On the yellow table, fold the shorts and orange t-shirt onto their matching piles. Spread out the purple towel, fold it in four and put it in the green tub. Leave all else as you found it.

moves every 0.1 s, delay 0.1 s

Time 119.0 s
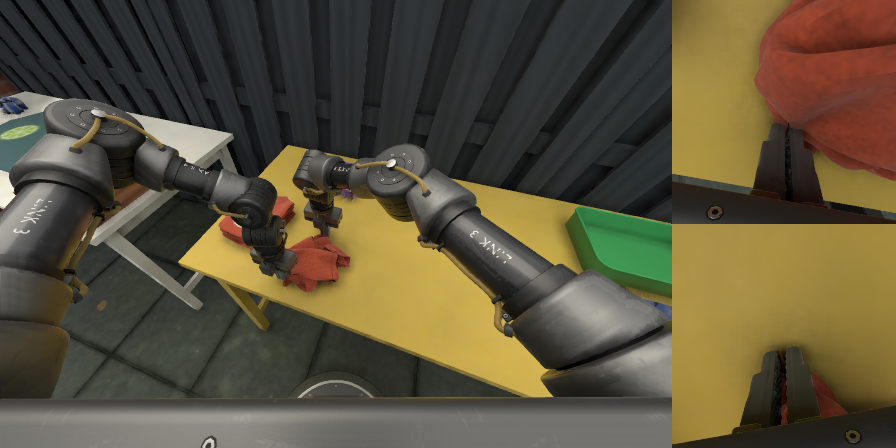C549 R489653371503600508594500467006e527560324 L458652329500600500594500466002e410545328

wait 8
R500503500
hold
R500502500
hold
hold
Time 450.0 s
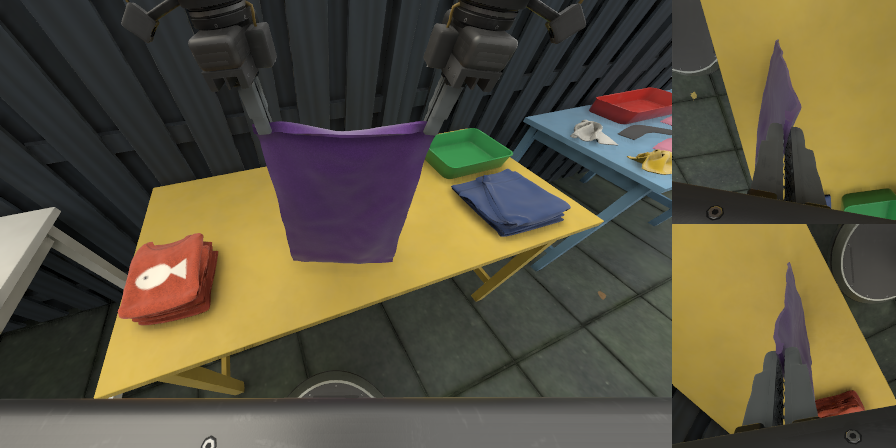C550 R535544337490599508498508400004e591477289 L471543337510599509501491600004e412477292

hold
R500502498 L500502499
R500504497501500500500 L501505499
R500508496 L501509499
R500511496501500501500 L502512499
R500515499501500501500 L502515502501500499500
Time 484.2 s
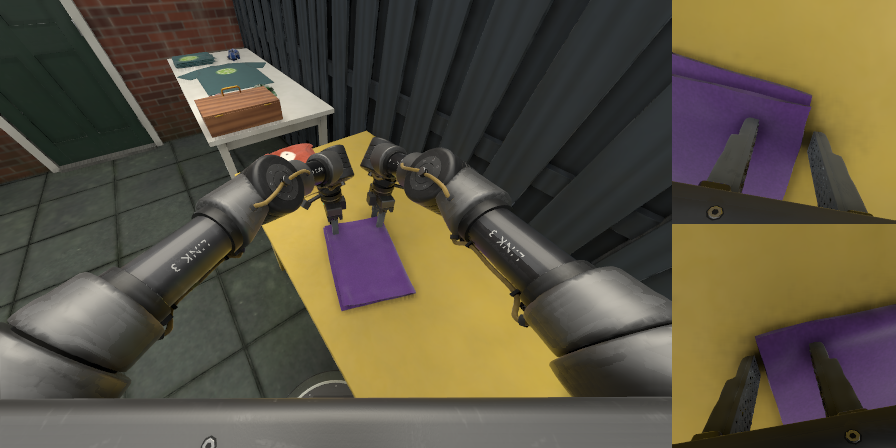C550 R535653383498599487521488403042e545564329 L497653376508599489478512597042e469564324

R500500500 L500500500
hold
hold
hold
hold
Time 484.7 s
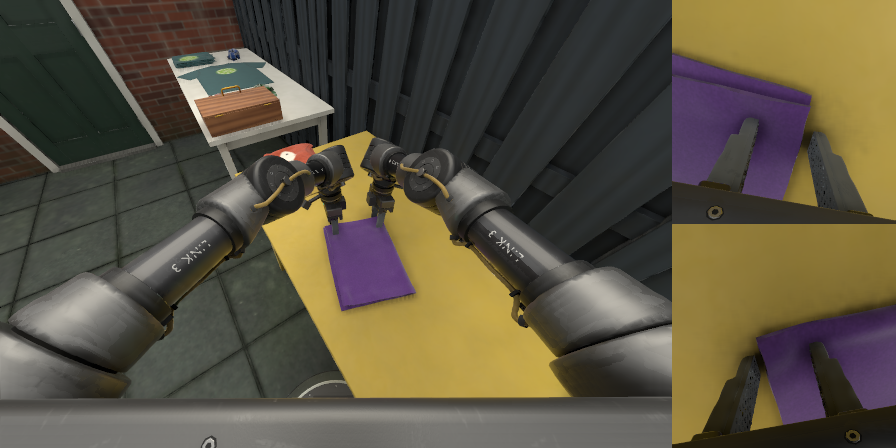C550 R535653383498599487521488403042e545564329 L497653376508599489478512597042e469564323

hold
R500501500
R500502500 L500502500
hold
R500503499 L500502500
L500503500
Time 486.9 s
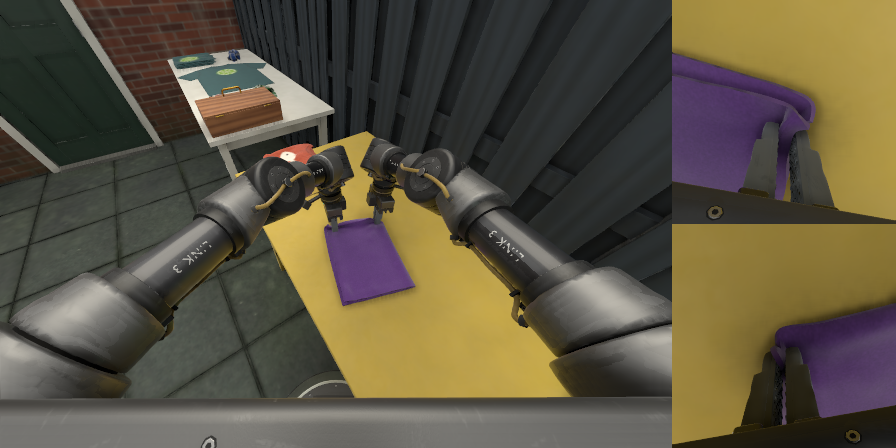C549 R535653384498599487521488403005e546564330 L497653376508599489478513597011e469564324

R500504501
hold
hold
L500503502
hold
hold
L499504501
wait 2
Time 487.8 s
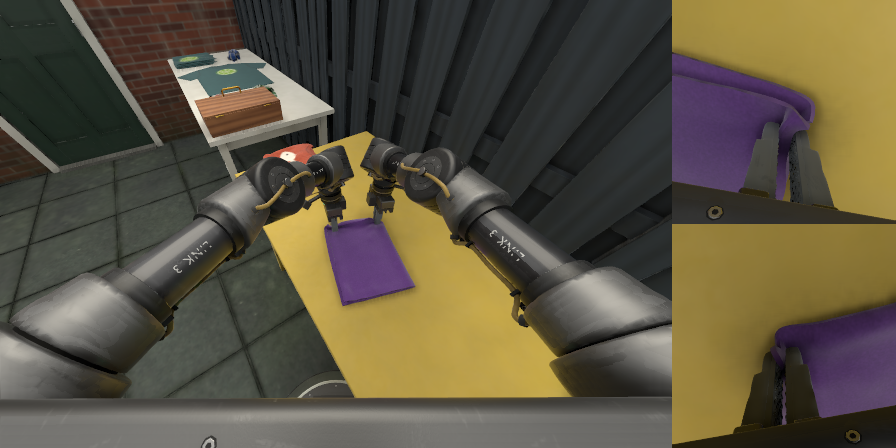C549 R535653384498599487521488403005e546564330 L497653376508599489478513597011e469564324

R501500501e499501500 L500499501501500501500
R501494501501500500500e504495500 L500494500502500501500
R502487499e512484504 L500487498502501501500
R502480497502500501500e524475506 L500479496503501501500
R502475493503500501500e536469507 L502474492504500501500
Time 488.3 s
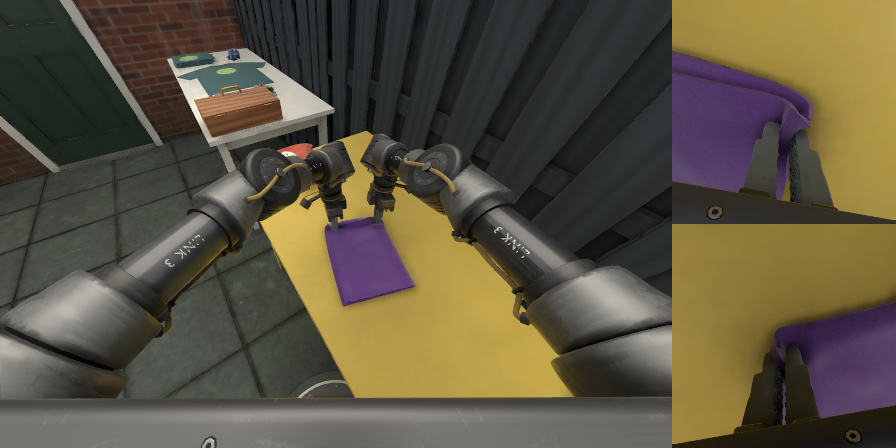C550 R535650383498599488521489403005e547561329 L497651375507599490478511597010e467560325

R503473491504500501500e544469505 L502472490505500501500
R503472488505500501500e550471503 L503473486505500501500
R504473486506500502500 L503474484506500502500
R504475484507500502500 L504476481506500502500
R505480481507500502500 L505480479506500502500
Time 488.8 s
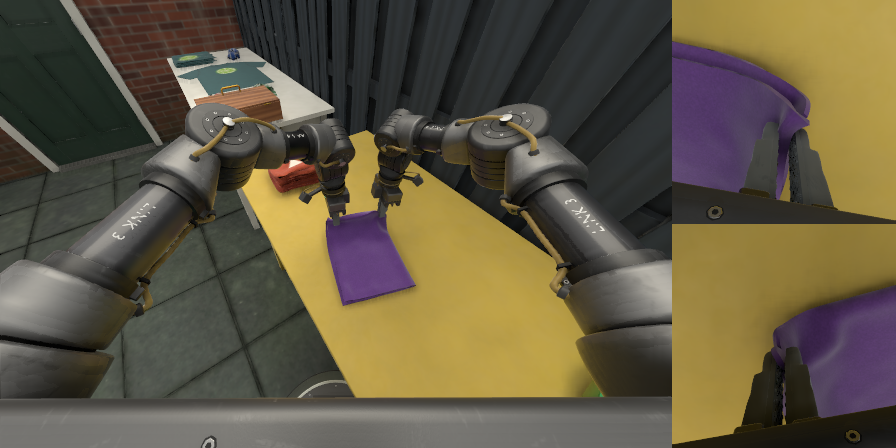C550 R536637378496600495522496402005e569547331 L498637370505600499478502598010e454546329

R505483479507500502500 L505483478507500501500
R506486479507500502500 L505486477507500501500
R506488477507500502500 L505488476507500501500
R506490475507500503500 L506490474507500501500
R506492475507500503500 L507492473507501501500
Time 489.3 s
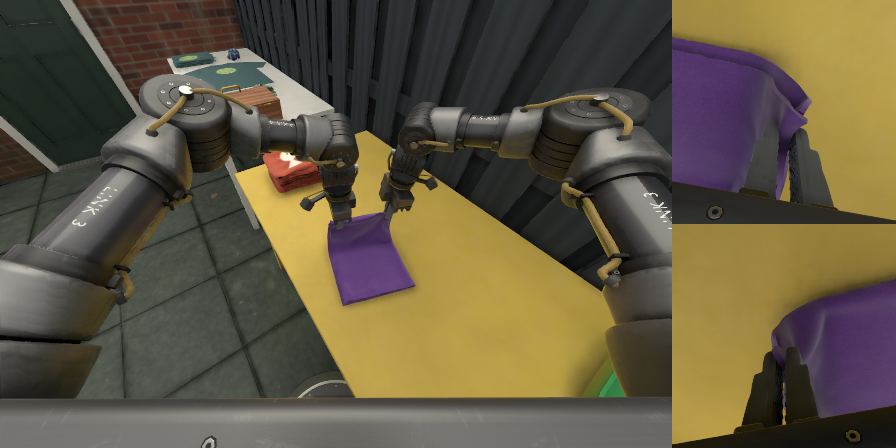C550 R539629369493599508522509403005e589541328 L501629359503599511479490597011e447538329

R506494476507500503500 L506494474507501501500
R505497480506500502500 L505497479505500501500
R503499485504500502500 L503499485504500500500
R502500492 L502500492
hold
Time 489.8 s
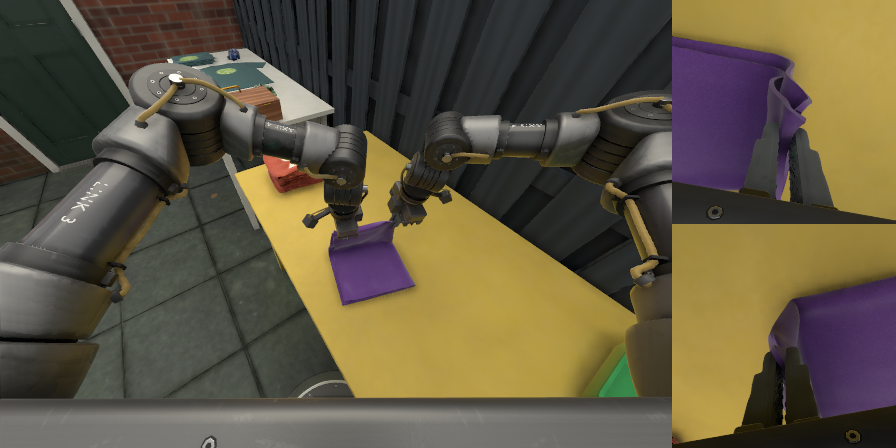C550 R541626359489598518521520404005e602540323 L503627348502598522479479596011e447535329

R500500499
hold
hold
hold
R500500501
R500500503 L500500502 B498500500
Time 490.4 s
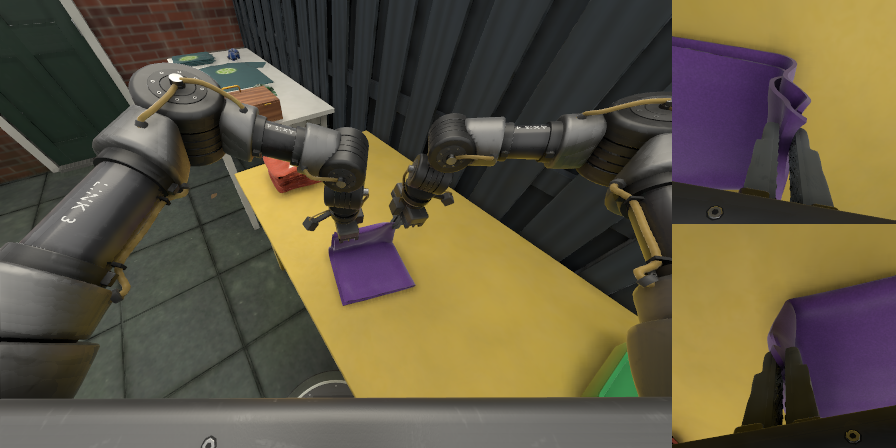C550 R541626357488598518521520404005e603540323 L504627348502597522479479596011e447535329

R500500505 L500500504 B496500500
R500500506 L499500506 B494500500
R500499508 L499499508 B492500500
R500500511 L499500511e504496499 B489500499
R500500513 L500500512e505496499 B488500499
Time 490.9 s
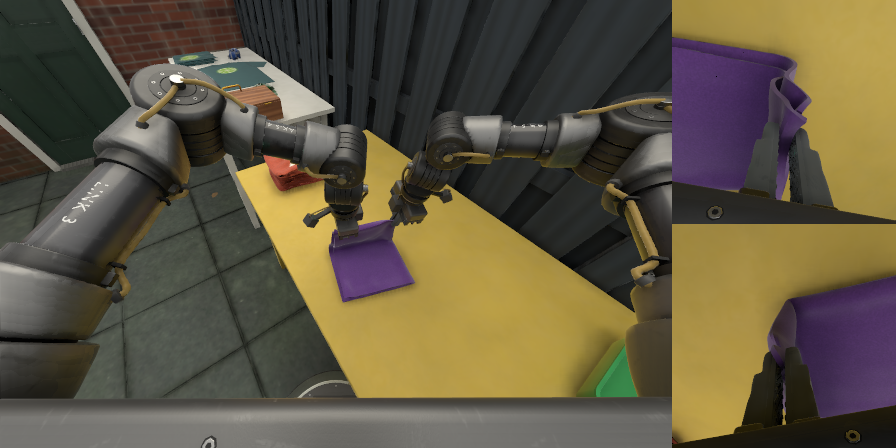C550 R541626360488598518521520404005e602540323 L504627351502598522479479596011e447535329

R501500513 L501499513e504501500 B487500499
R501499515 L500499515e503502500 B486500499
R500499517 L499500516e503502500 B485500500
R499499518 L499500517 B484500500
R499499517 L499499517 B484500500
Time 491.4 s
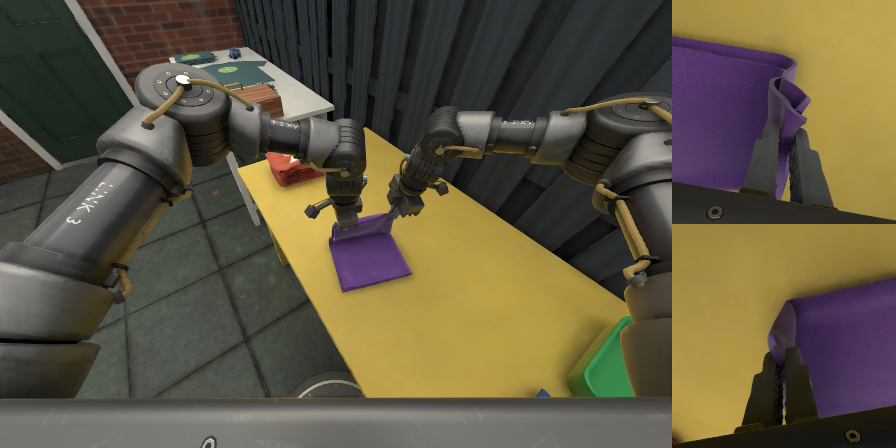C550 R541627368488598518521520404005e599541325 L504627358502598522479479596011e448535329

R500500517 L499499517 B484500499
R500500518 L500500517 B484500500
R500500517 L500500516 B485500500
R500500515 L500500515 B486500500
R500500514 L499500514 B487500500
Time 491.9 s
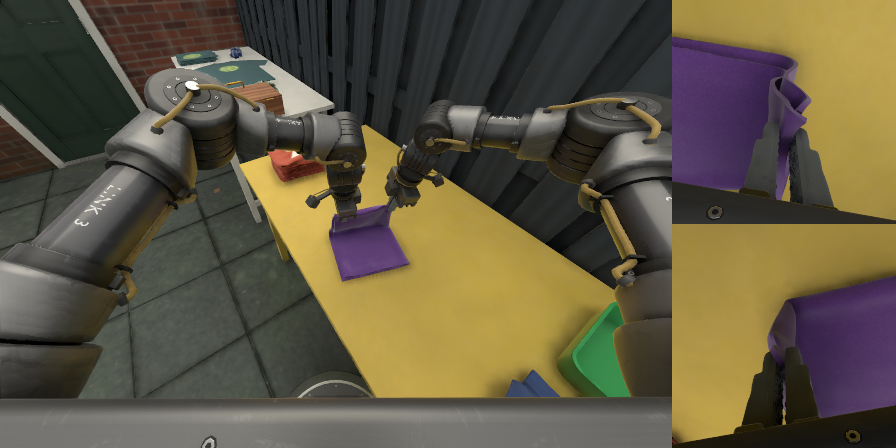C550 R541627376488598518521520404005e594541327 L504627366502597522480479596011e450536329

R500500512 L499500512 B489500500
R500500511 L500500511 B491500500
R500500510 L500500509 B492500500
R500500507 L500500507 B494500500
R500500504 L500499504 B496500500
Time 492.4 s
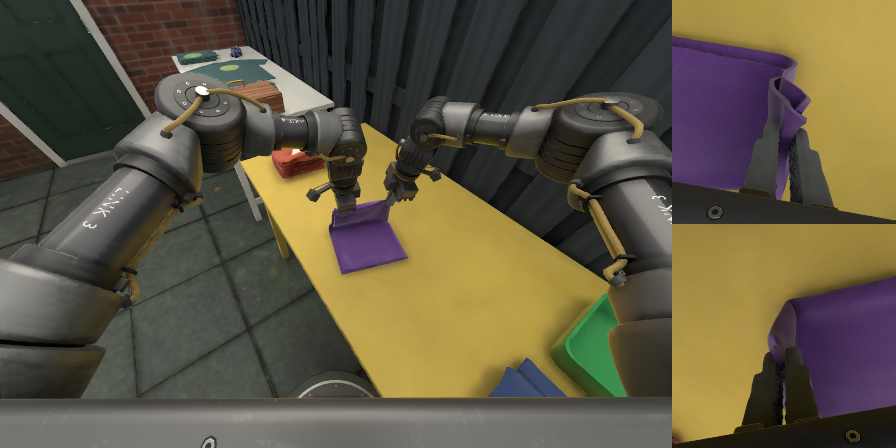C550 R541627382488598518521520404005e590542328 L504627372502598522479479596011e452538329

hold
R500500501 L499500501
hold
hold
R499499500
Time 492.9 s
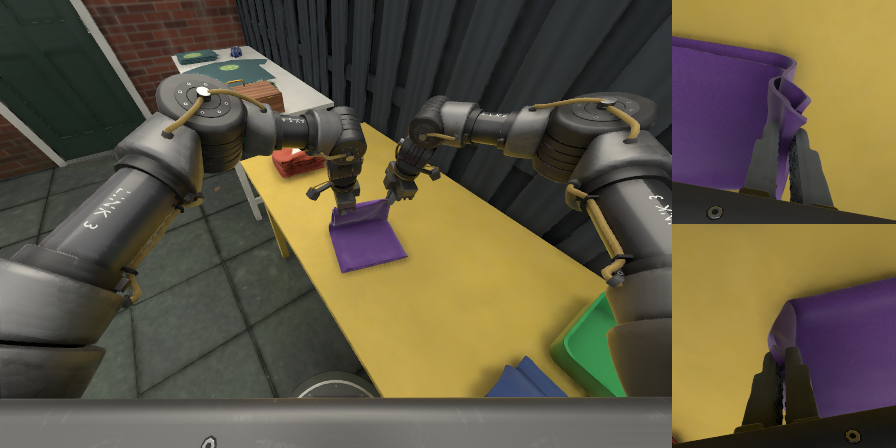C550 R541627382488598518521520404005e590542327 L503627372502597522479479596011e452538328

hold
hold
hold
R501500496501500500500 L501500496501500500500
R502500492503500500500 L502500491503500500500
R503501486506500501500 L504500485505500501500
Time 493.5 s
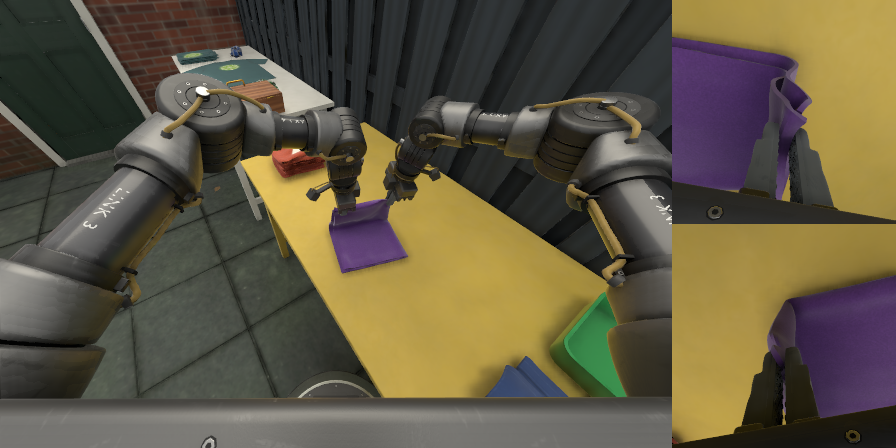C550 R541627381488598518521521404005e590542327 L504627372502597523479478595011e452538328

R504502482508500502500 L505501481506499502500
R505504478508500502500 L506503478507499502500
R505504478509500502500 L506504477508500502500
R504505479509500502500 L506505477508500502500
R504506479509500502500 L505507478508500502500
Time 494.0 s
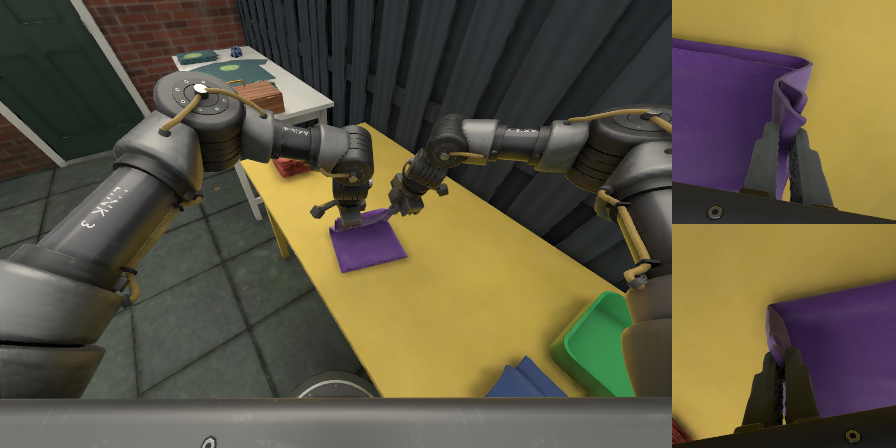C550 R543629372486594531520533408005e602544323 L506628362500594534480466592011e452537328

R504509480508500502500 L505509478508500502500
R505512480508500502500 L506512479508500502500
R505514481508500502500 L506514480508500502500
R505516482508500502500 L505516481507500502500e523508494
R504517483508500502500e514516491 L504517482507500502500e522510494
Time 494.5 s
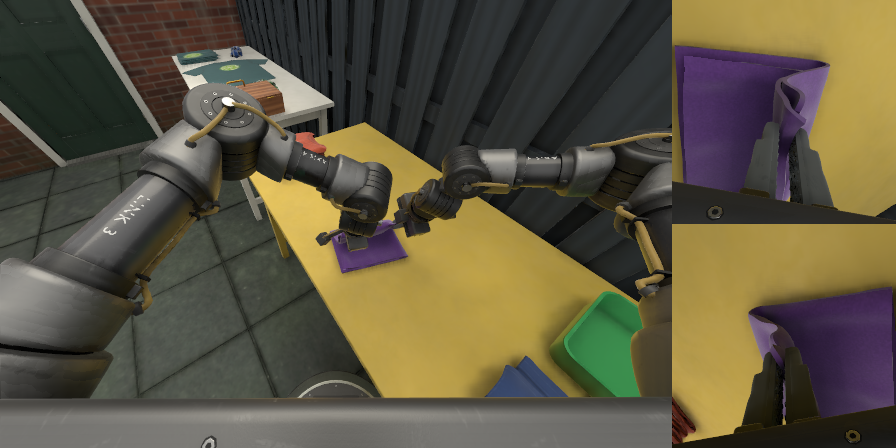C550 R545634363483589543519546413004e612549318 L509634352497588547481454586010e460540327

R503517484508500502500 L504517483507500502500e523513493
R503517486508500502500 L503517484507500501500e523516493
R503517487507500502500 L503517486507500501500
R503514490505500501500 L502514490506500501500
R502509493504500501500 L502510493504500501500
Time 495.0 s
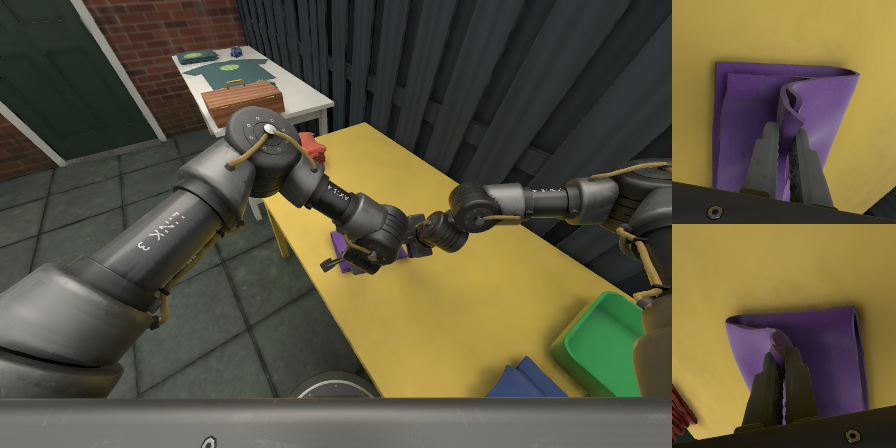C550 R547642356481582554518557419004e619558314 L511642344495582557482443580010e471546324

R501505497 L501505496
hold
R499500500501500500500
R499499500 L499500500
hold
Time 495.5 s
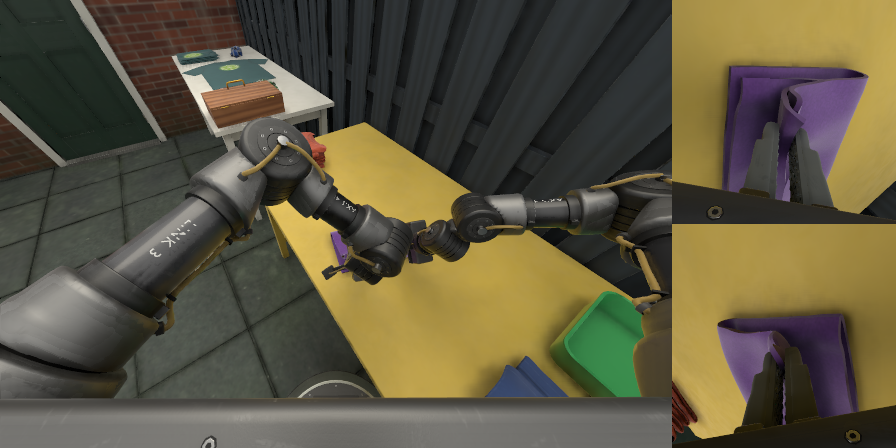C550 R548644354480581556517559421004e621562312 L511644343494581559483441579010e474549322

hold
R500501499501500500500 L500501499
R501502497 L500502498501499500500
R501503496502500500500 L500503498
R501502496 L500503498501500501500
hold
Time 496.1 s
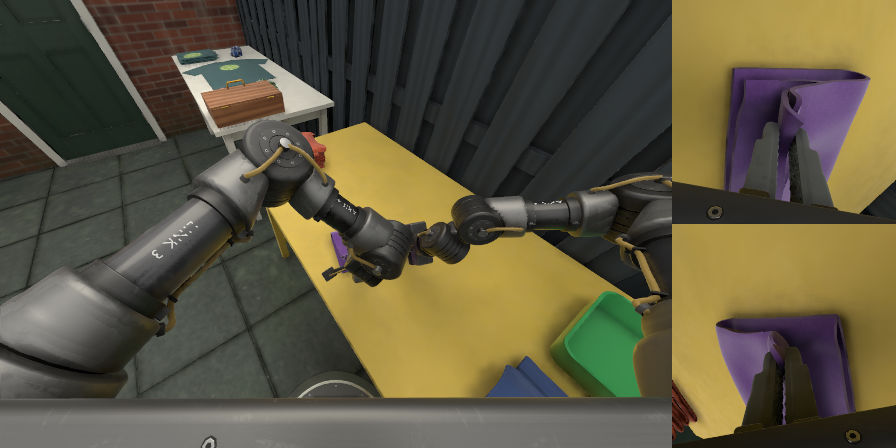C550 R548645354481580557517560422004e621563311 L511645343494580559482441578010e475550322

hold
hold
R500500500500499500530 L500500500500500500524
hold
hold
hold
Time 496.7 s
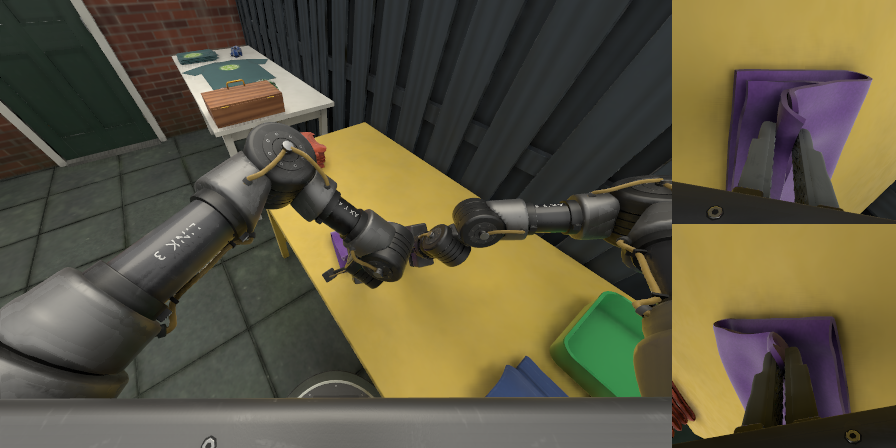C550 R548645353480580557518560422011e622563311 L511645342493580560483440578023e476550321

hold
hold
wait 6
R501499494 L501498494
R502497487498501500500 L502497488499500499500
R504494480496501500500 L504494481496500499500
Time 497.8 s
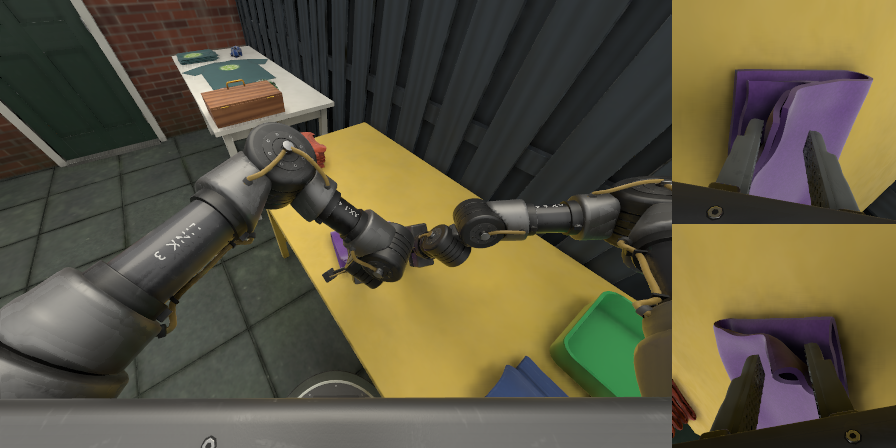C550 R548645353480580557518560422034e622564310 L511645342493580560483440578034e476550321

R504490479494500499500 L503490480494500498500e502485499
R505483482491500498500 L501482484491500498500e495472501
R504476488488500497500 L499476489488500497500e482468506
R504472493485500496500 L498471493485500497500e470470510
R503470497484500496500 L497470497484500496500
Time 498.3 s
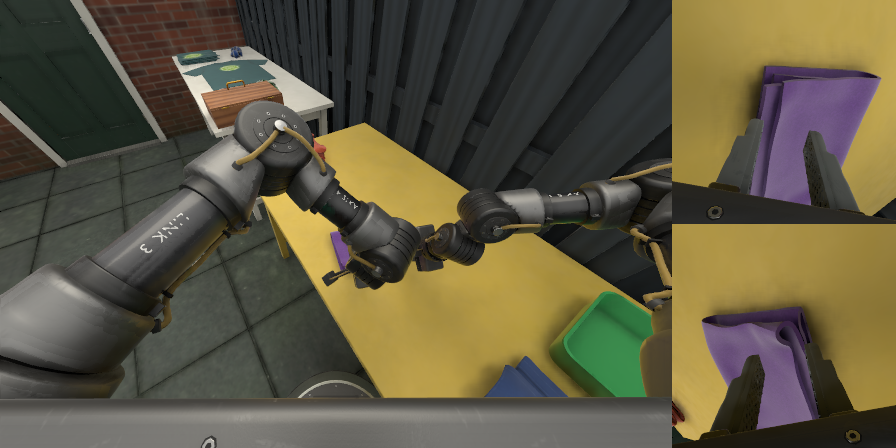C550 R550639344481586547518550416034e621555312 L512639334496586550481450584034e474542322

R501472503484500496500 L497472502485500496500
R500475508485500496500 L496476507485500497500
R499479516485500496500 L494479515486500497500
R498481522486500497500e479479510 L491482522486500497500
R496483529487500497500e475481512 L489484527487500497500
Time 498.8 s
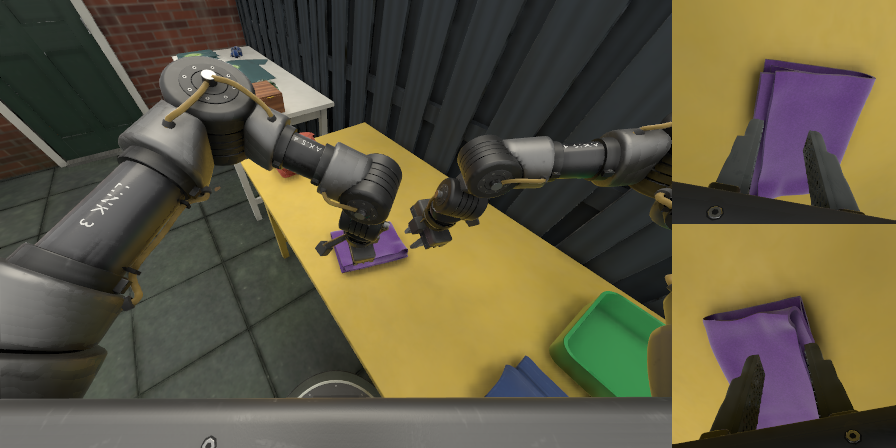C549 R551626346487596524521526406034e615539316 L510626336501596527479473594034e457532327

R495486532488500497500 L488486530488500497500
R495490528491500498500 L490491526491500497500
R497494522494501499500 L492494521494500498500
R499497512 L496497512
R501499504499500499500 L499498504499500500500
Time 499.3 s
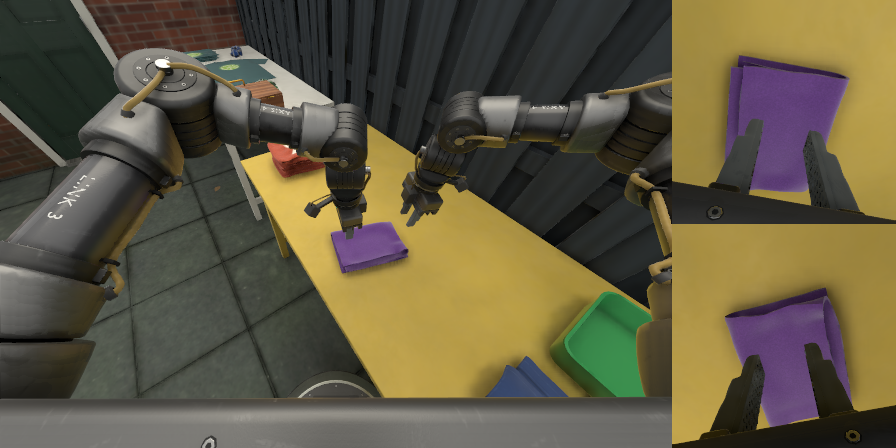C550 R549620359491599506521508403034e603533321 L506620348506599510478492597034e446531328

hold
L500500499
R499500500
R498502503500500500516 L500502503499500500516
R496504507498500500500 L500505508498500500500
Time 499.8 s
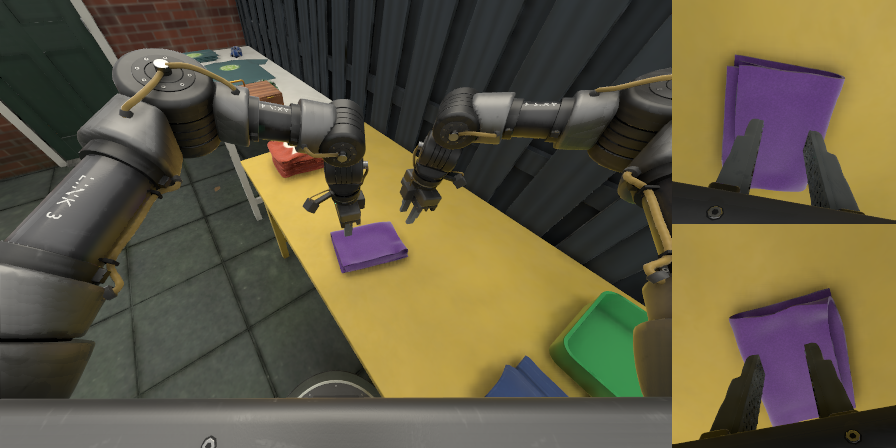C550 R549620360492600505521507403034e602533322 L505620349506599509478493597034e446531328

R493508512496500499500 L500509514496500499500
R490513516494500499500 L500513519494500499500
R488517519493500498500 L499517522492500498500
R489519519492500498500 L500518522492500498500
R491520516492500498500 L500520519492500499500
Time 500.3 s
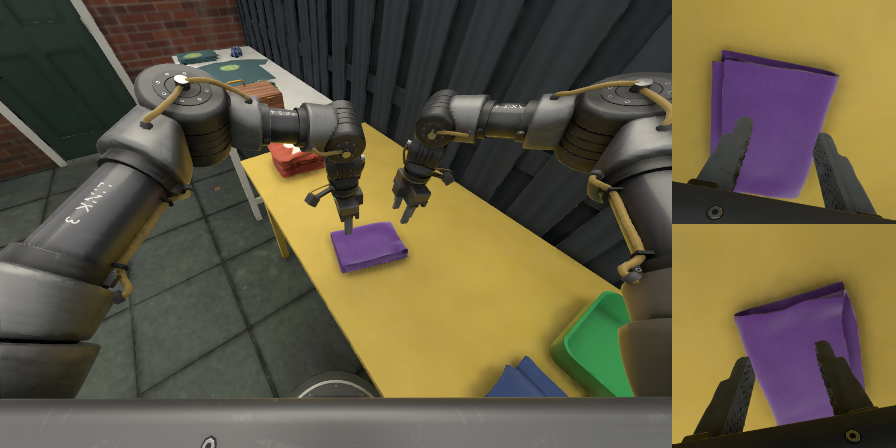C550 R546625366493600498521499402050e591536326 L505625356507600501478501598050e449536329

R493520513493500498500 L500521516493500499500
R494522511493500498500 L500523513492500498500
R495524511493500498500 L500524512492499498500
R496523509493500498500 L499522510493499498500
R497519506495500498500 L500519507495500499500
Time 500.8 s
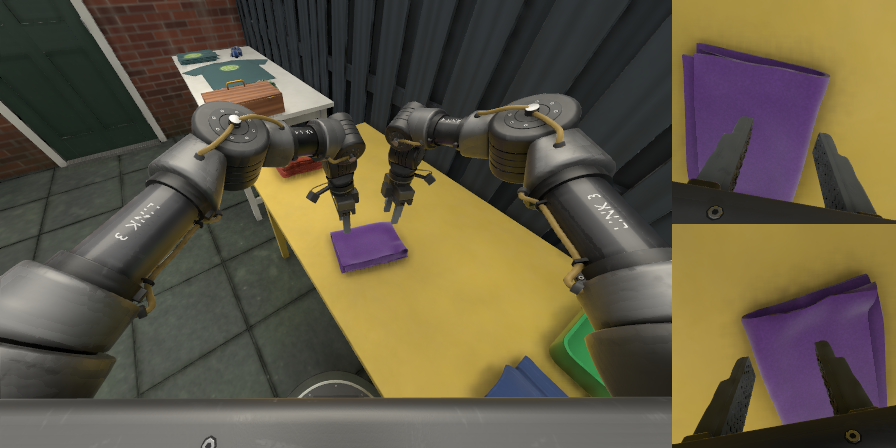C550 R542635373496599484521485403050e570546331 L505635364510599486478516596050e460547327

R498512504497500499500 L500513504
L501506502499500500500
hold
hold
hold
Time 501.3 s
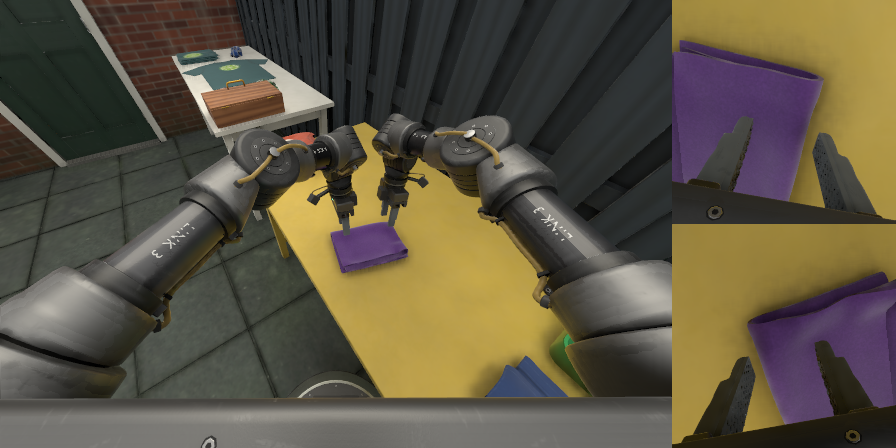C550 R541641375497598479521480404050e558552332 L505641366511598481478521595050e468554325

R499506500 L500505500
R499511500 L500509499
R498515500 L500514498
R499514501 L499514499
R499510500 L499510500
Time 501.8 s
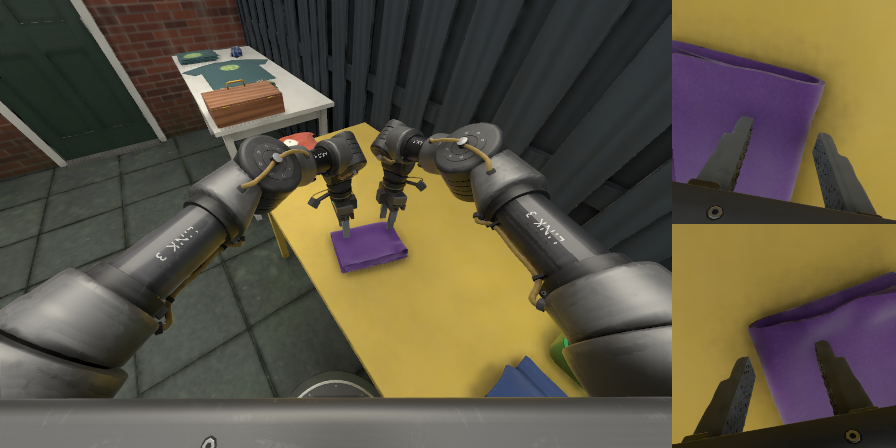C550 R541645375498598479521480404050e556555331 L505645366511598481478521595050e469556324

hold
hold
hold
R500501500 L500501500
R499503500 L500503500
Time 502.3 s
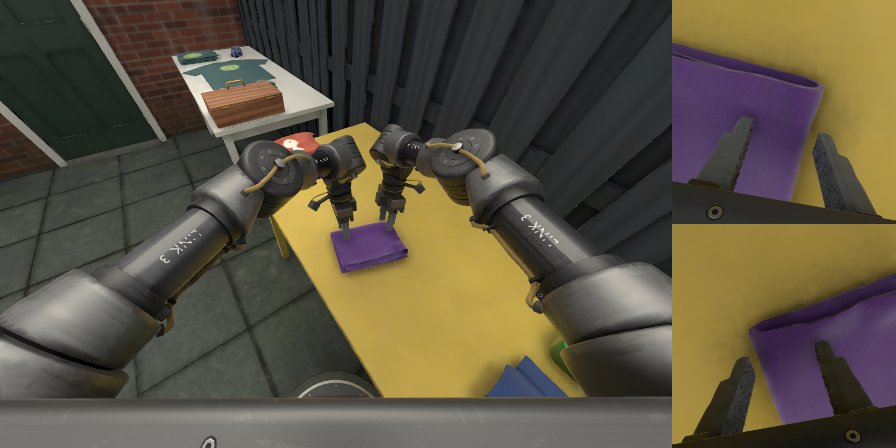C550 R541647375498598479521480404050e555557331 L505647366511598481478521595050e469558324

R499506500 L500505500
R500506500 L501506499e499502500
R500506500 L501506500
R500506500 L500506500
R499506500 L500506500
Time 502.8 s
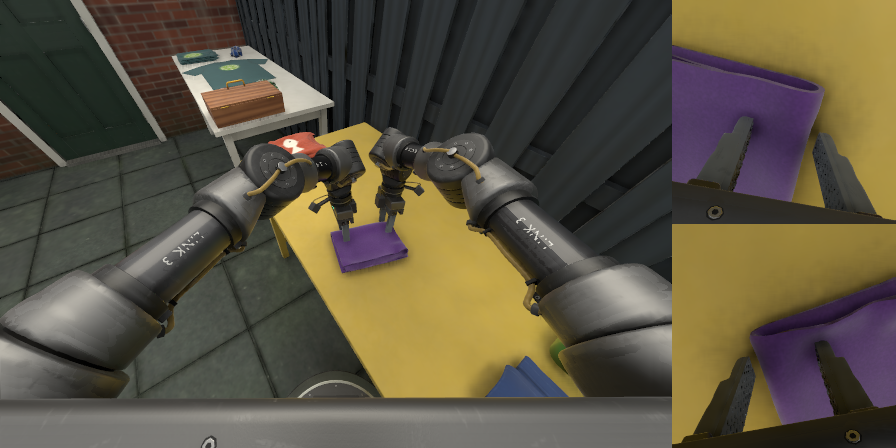C550 R541649375498598479521480404050e554559331 L505649366511598481478521595050e469559324

R500506500 L500506500
R500506500 L500506500
R500506500 L500507499
R500507500 L500507499
R500500500 L500500500
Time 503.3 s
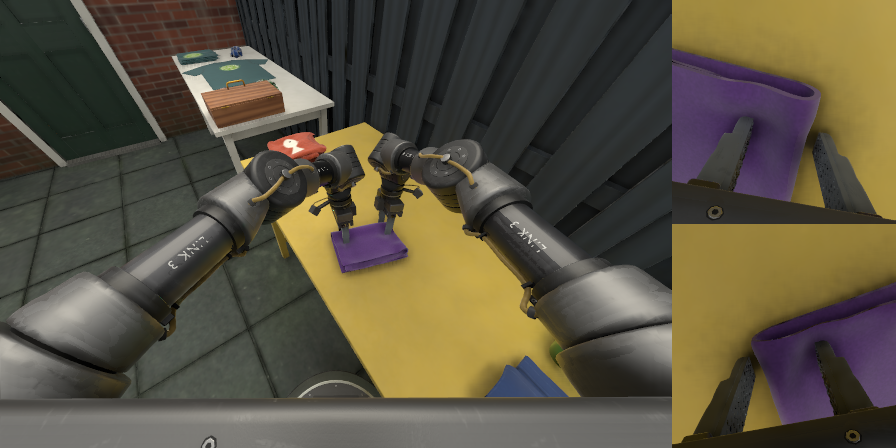C550 R540652375498598479521480404051e553562331 L505652366511598481478521595050e470562323

hold
hold
hold
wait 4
R500502500 L500502500
hold
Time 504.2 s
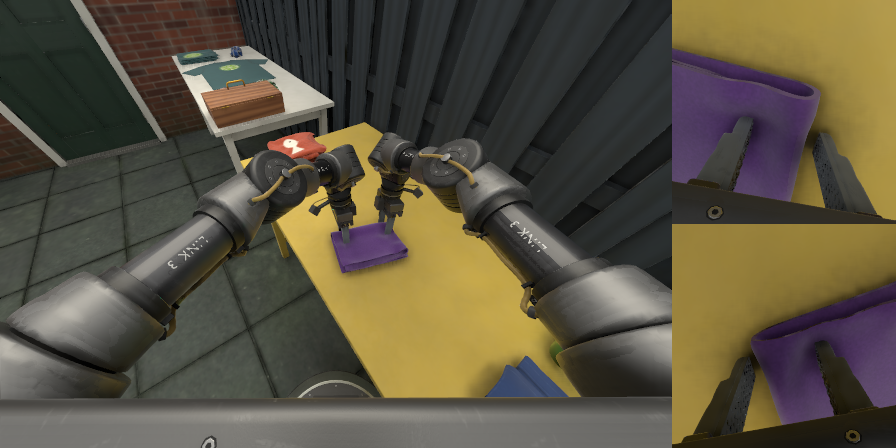C550 R540651375498598479521480404050e553561331 L505651366511598481478521595051e470562323

R500503499
L500502500
R500502500
hold
hold
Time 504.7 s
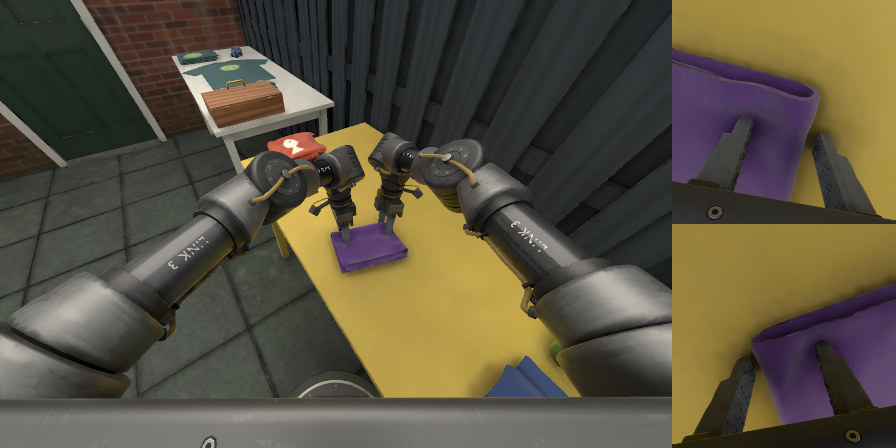C550 R540652375498598479521480404050e553562331 L505652366511598481478521595051e470562323

R500502500500500500460 L500502500500500500460
R500502500500500500460 L500502500500500500460
R500502500500500500460 L500502500500500500460
R500502501500500500461 L500502501501500500490
L500503501500500500491
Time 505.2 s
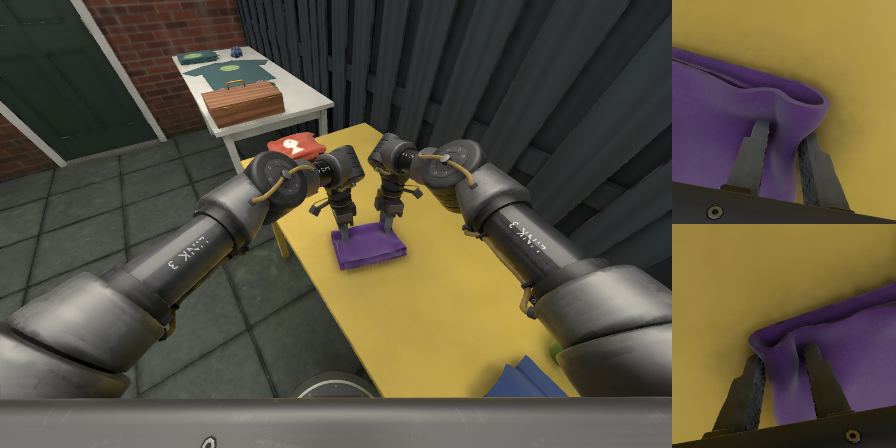C549 R541651375498598479521480404025e553562331 L505651366511598481478521595018e470562324

L500505500500500500494
L501503501500500500490
R501505501 L500502501500500500492
R501504502 L500504501500500501493
L500504501500500501493
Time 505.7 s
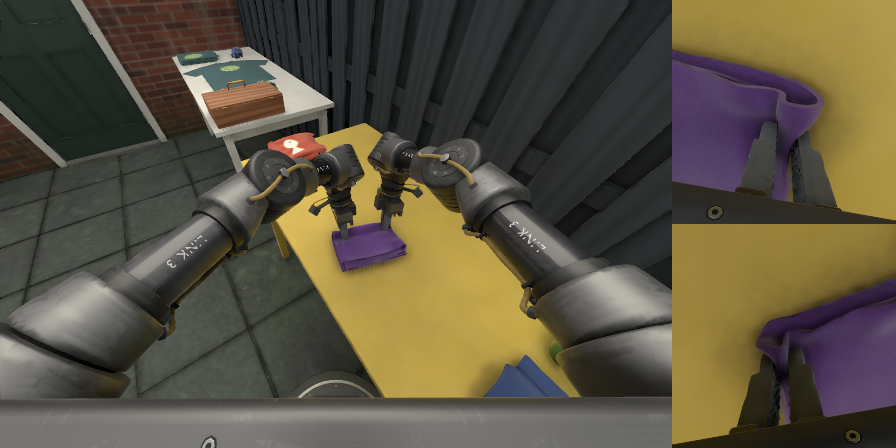C549 R540651376497598479521480404009e553561331 L505651366512598482478521595014e470562324

L500504502500500501495
R501504502 L500504502500500500495
L499504502500500500495
L499504502
L499504502
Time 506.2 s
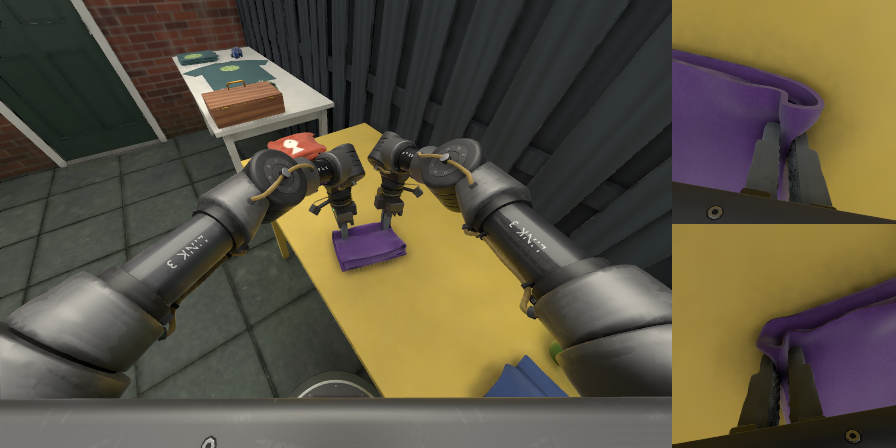C549 R540650376497598479521480404009e553561331 L506651366511598481479521595009e470561324

hold
L499503502
R501503502
hold
R501504501
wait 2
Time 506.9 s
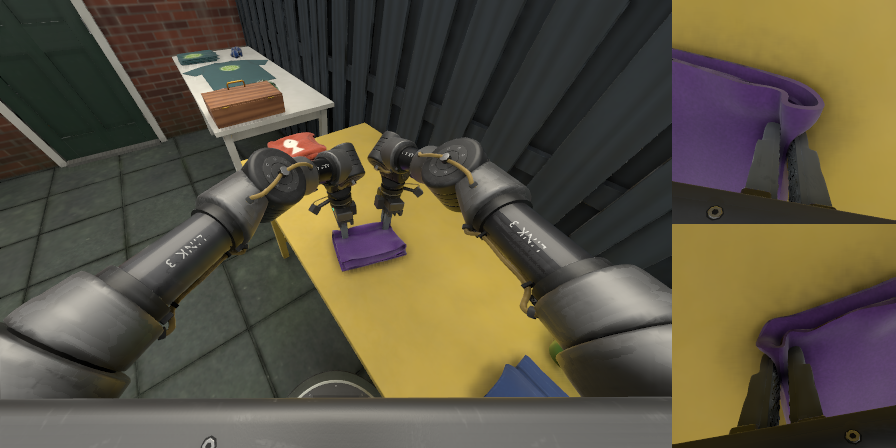C549 R540650376497598479521480404009e553561331 L505650366511598481479521595009e470561324

R501503501
R501501501500499500500 L499501501
R501497500501499500500 L499497500502499501500
R501491499502498500500 L500491499503498501500
R501484497504498501500 L500485498504498501500
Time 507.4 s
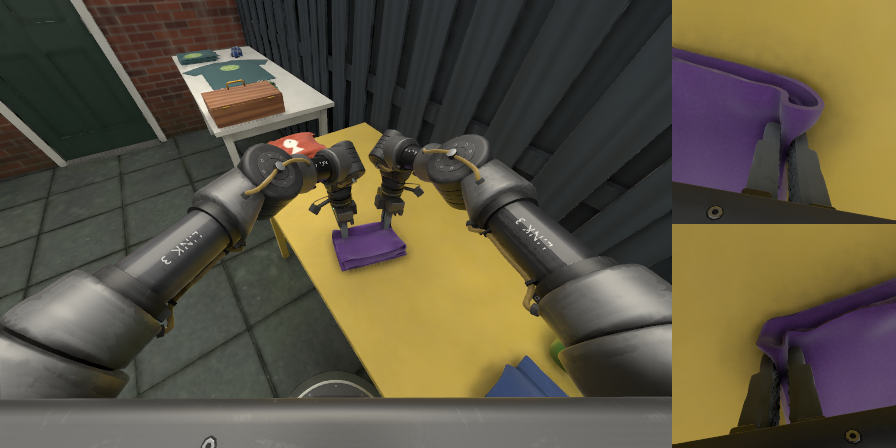C550 R540649375498598480522481404008e554560331 L505649366511598483478519596008e469560324

R502478494504498501500 L501479495504498501500
R502474492505498501500 L502475493505498501500
R503474489505498501500 L503473490506499501500
R504473488506499502500e543474495 L503473488506500502500
R505473486506500502500e542471492 L504474485506500502500
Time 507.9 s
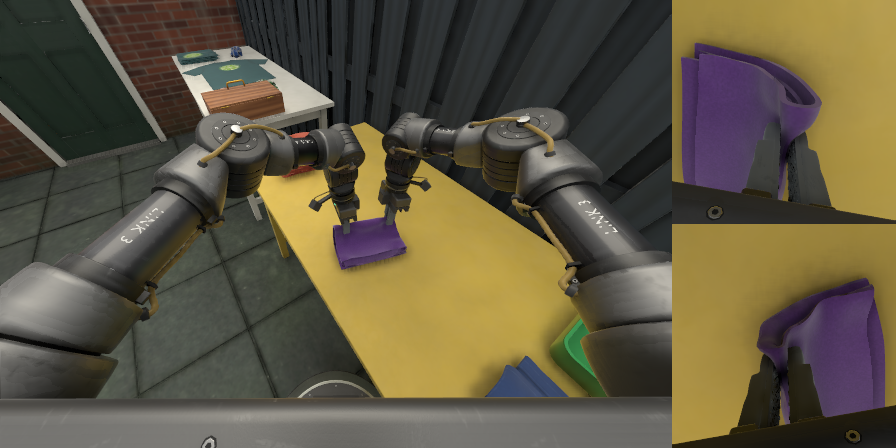C550 R541639371497599488525489404008e572549331 L506639362509599492475510596008e458550328

R505474483506500502500 L505474483506500502500
R504474482506500502500 L505474483506500501500
R502473485506500502500 L503473485506500501500
R500474489506500502500 L500474489506500502500
R498474493506499502500 L498474493507500502500e494473497
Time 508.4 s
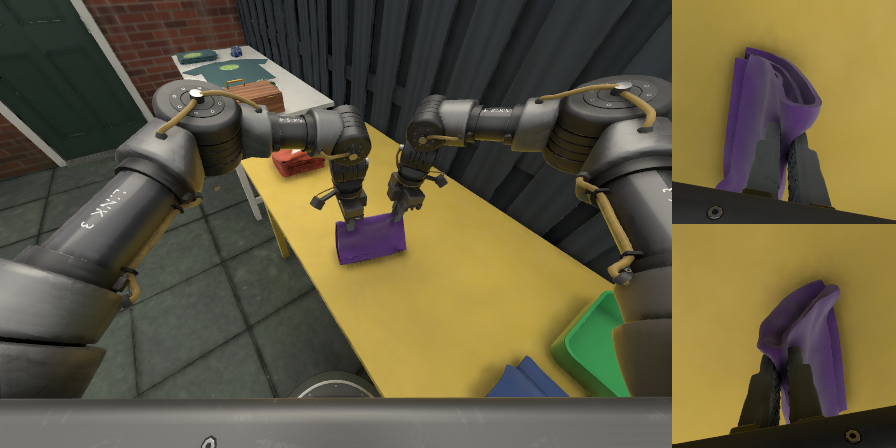C550 R543625364494600498525500403008e590537327 L508625355507600502475500597008e451539329

R496474496507499502500 L496474496506500502500e496468495
R494474498507500502500 L494474497506500502500e495468494
R492474499507500502500 L493474498507500502500
R492473500506500502500 L491474499507500502500
R491474501506500502500 L490473502507500501500e492474493
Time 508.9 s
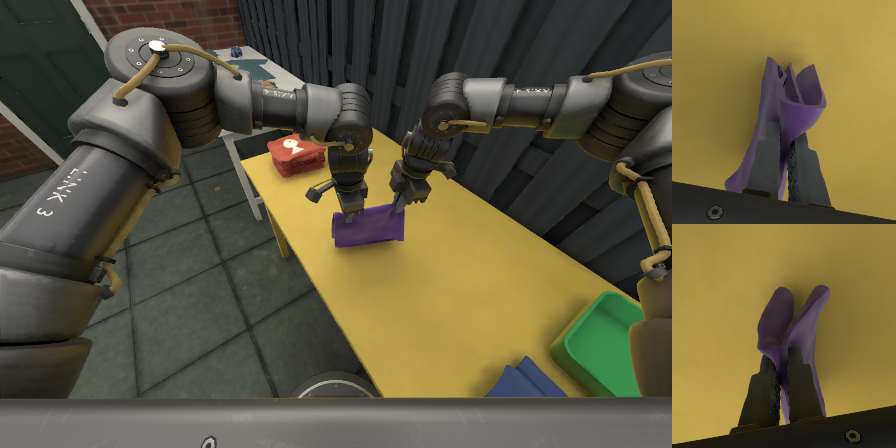C550 R541613362490599509525511404008e596530323 L506613353504599513475488596008e448526327

R489474503507500502500 L489473503507500501500e493470491
R488473504507500502500 L488473504507500501500e492470490
R487473505507499502500 L488474504507500502500
R486474506507499503500 L486474506507500501500
R485476508507500503500 L486475508506500501500
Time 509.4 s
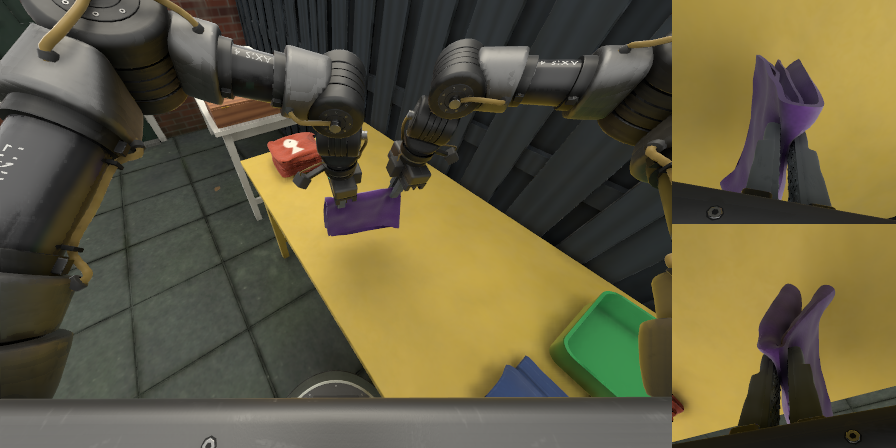C550 R535600364487597519525522406008e596523321 L500600355502597524476477594008e444513323

R485478509506500502500 L486478509506500501500
R487481509505500501500 L487481509505500501500
R490486507504500501500 L490486507504500501500
R493490505503500501500 L493489505503500501500
R496494503502500501500 L496495503
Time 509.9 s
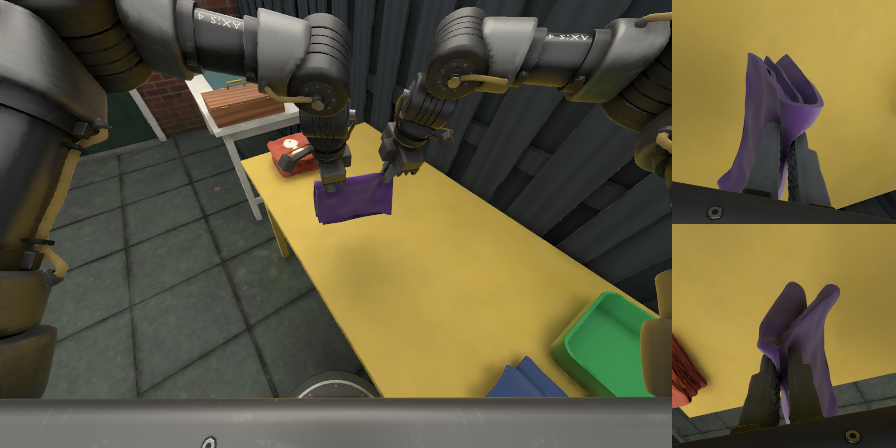C550 R529591368485595527524530408008e594518321 L494591359501595531476470592008e439507320

hold
hold
L500500500501500500500
hold
hold
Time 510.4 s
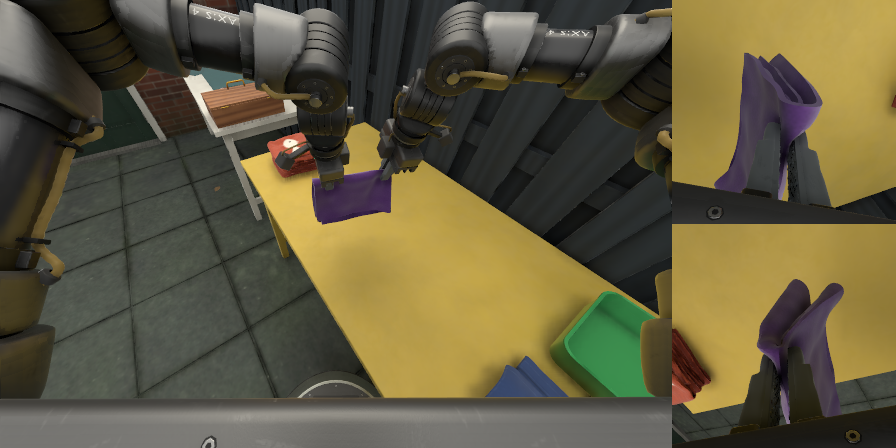C550 R529590368484595528524531408008e593517321 L494590359500595532476469592008e438506320

hold
hold
hold
hold
hold
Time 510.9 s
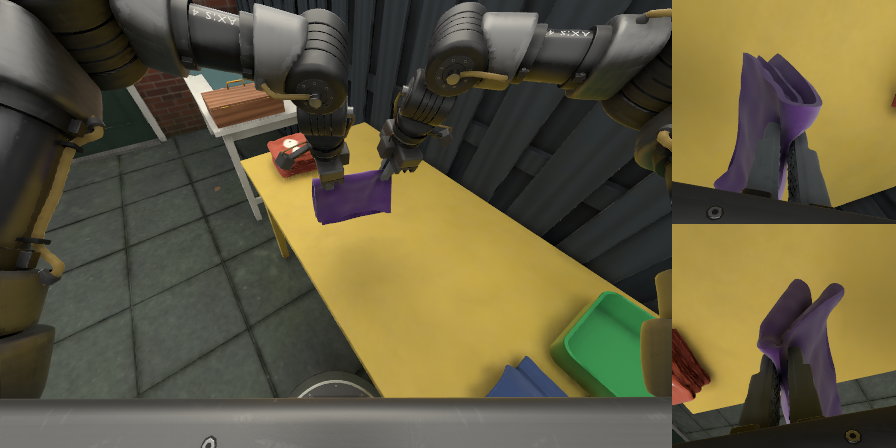C550 R529590368484595528524531408008e593517321 L494590359500595532476469592008e438506320

hold
hold
hold
hold
hold
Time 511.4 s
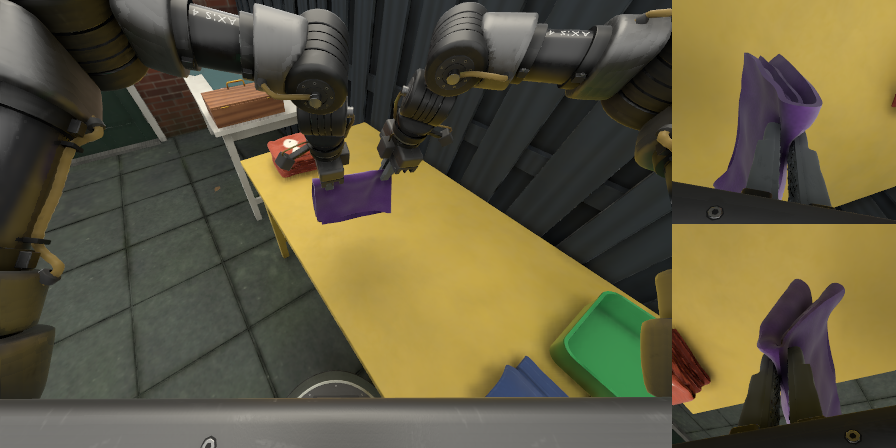C550 R529590368484595528524531408008e593517321 L494590359500595532476469592008e438506320

hold
hold
hold
hold
hold
